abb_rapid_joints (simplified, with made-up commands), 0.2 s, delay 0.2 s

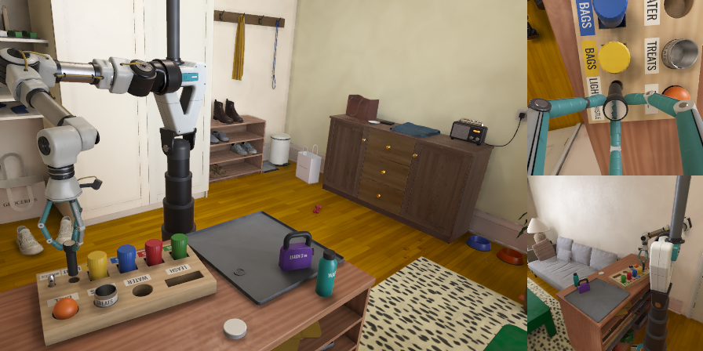R joints 56 103 -78 110 90 -67 61, 314 -647 156, -1 0 -100, 59 -81 -1, 28, tips 0 -20 198, 18 10 199, -18 11 199. Torso joints 442. Base. Camera 1262 -1061 738, -56 75 -35, 78 62 8
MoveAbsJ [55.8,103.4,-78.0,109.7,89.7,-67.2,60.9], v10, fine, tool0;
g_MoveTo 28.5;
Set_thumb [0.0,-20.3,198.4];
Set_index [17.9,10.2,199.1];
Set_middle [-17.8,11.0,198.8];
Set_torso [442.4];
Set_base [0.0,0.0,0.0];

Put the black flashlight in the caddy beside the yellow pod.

MoveAbsJ [55.0,102.9,-79.0,109.5,88.8,-65.5,61.4], v20, fine, tool0;
g_MoveTo 13.5;
Set_thumb [0.0,-8.5,195.0];
Set_index [-0.1,0.2,192.2];
Set_middle [-1.0,2.6,192.9];
Set_base [0.0,-0.1,0.0];
